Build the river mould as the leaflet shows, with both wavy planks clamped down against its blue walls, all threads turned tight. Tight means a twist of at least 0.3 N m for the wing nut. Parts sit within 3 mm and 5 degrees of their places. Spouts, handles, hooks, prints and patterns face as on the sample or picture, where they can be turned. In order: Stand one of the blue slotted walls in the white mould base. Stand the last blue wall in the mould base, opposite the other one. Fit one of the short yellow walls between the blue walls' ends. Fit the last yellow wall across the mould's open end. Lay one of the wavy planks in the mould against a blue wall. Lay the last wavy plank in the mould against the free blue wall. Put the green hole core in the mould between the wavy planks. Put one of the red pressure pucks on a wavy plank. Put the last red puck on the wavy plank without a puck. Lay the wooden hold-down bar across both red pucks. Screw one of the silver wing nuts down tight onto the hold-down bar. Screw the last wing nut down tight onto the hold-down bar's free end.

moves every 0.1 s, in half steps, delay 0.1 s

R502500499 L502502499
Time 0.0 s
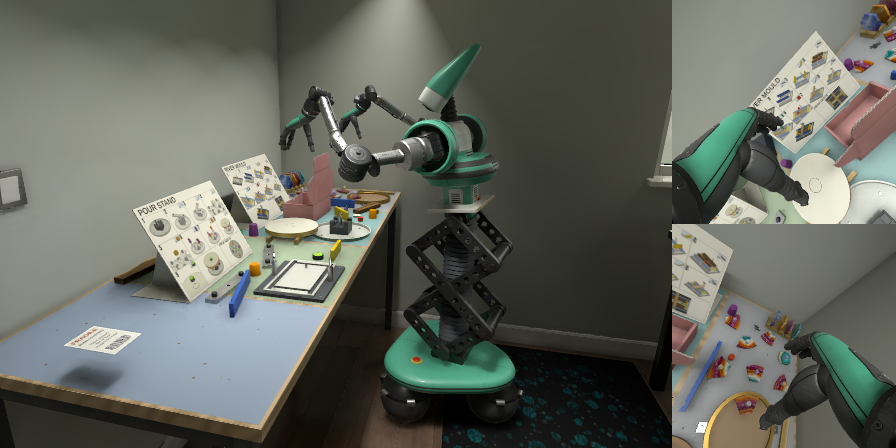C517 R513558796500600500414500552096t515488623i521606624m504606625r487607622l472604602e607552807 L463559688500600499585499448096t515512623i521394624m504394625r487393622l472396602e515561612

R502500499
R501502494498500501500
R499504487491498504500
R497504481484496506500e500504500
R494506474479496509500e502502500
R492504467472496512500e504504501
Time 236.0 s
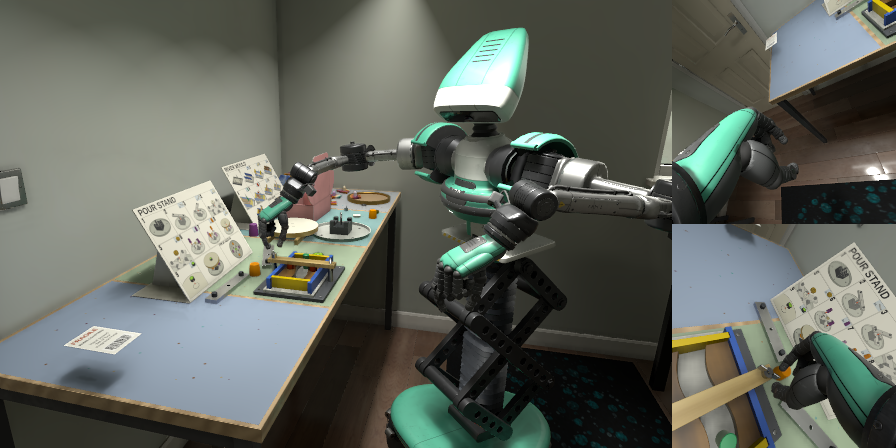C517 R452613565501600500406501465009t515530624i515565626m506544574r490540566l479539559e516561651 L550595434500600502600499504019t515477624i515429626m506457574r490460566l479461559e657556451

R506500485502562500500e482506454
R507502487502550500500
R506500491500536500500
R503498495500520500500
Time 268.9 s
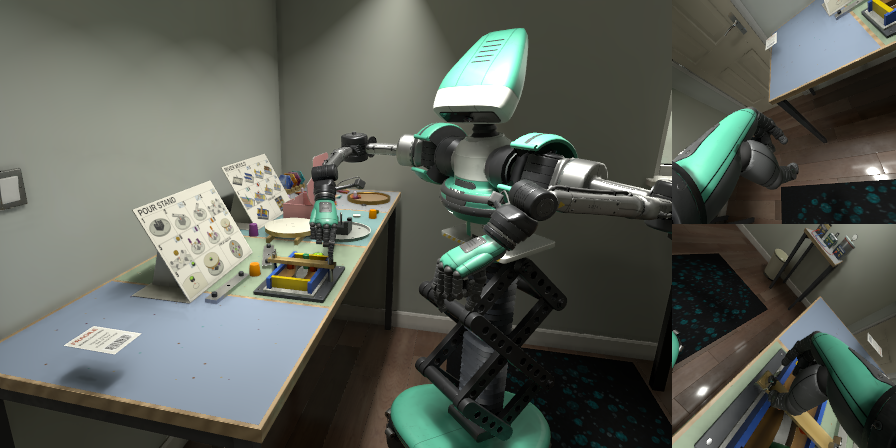C517 R494611550500600501502501400026t515518624i515576625m506544574r490540566l478539559e516553653 L550595434500600502600499504019t515477624i515429626m506457574r490460566l479461559e657556451

R501456504t500487500i500513500
R496434516e512476519
R487422536t500496500
R480422557
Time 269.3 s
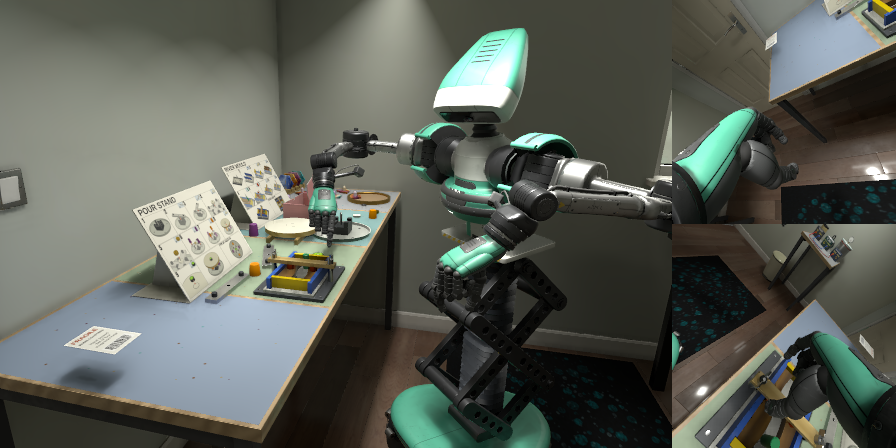C517 R493601553500600501501501400046t515505624i515589625m506544574r490540566l478539559e517550655 L550595434500600502600500504019t515477624i515429626m506457574r490460566l479461559e657556451

R475432568
R475442568
R480458557
R484470541
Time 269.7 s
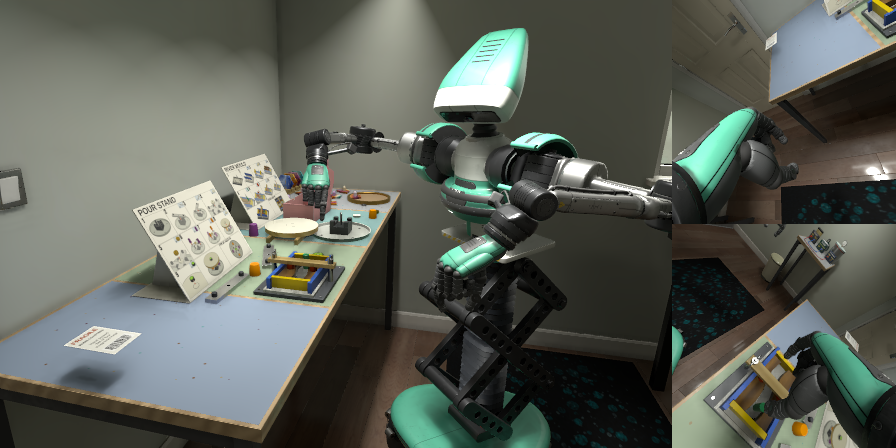C517 R487587567500600501501501400047t515504624i515589625m506544574r490540566l478539559e523547663 L550595434500600502600500504019t515477624i515429626m506457574r490460566l479461559e657556451

R492482523
hold
hold
hold
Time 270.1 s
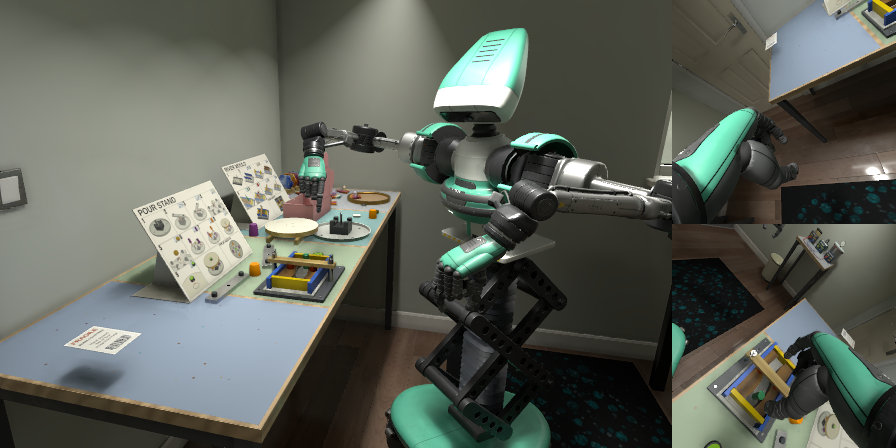C517 R485584571500600501501501400047t515504624i515589625m506544574r490540566l478539559e525547666 L550595434500600502600500504019t515477624i515429626m506457574r490460566l479461559e657556451

hold
hold
hold
hold
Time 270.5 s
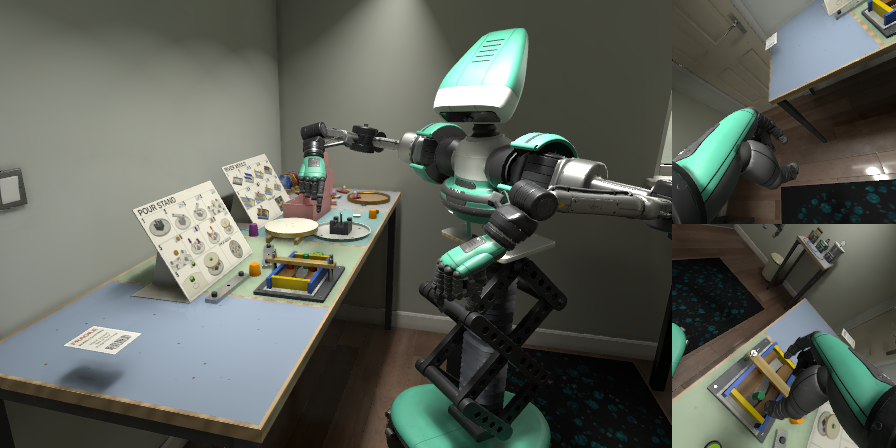C517 R485584571500600501501501400047t515504624i515589625m506544574r490540566l478539559e525547665 L550595434500600502600500504019t515477624i515429626m506457574r490460566l479461559e657556451

hold
hold
hold
hold
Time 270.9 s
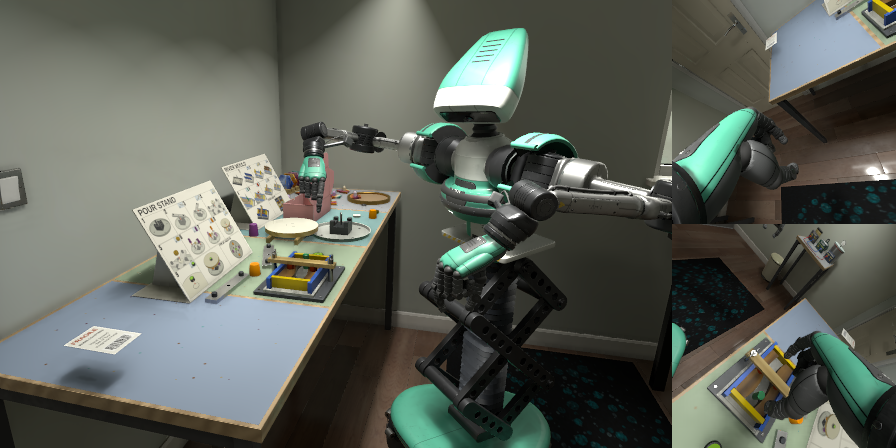C517 R485584571500600501501501400047t515504624i515589625m506544574r490540566l478539559e525547665 L550595434500600502600500504019t515477624i515429626m506457574r490460566l479461559e657556451

done
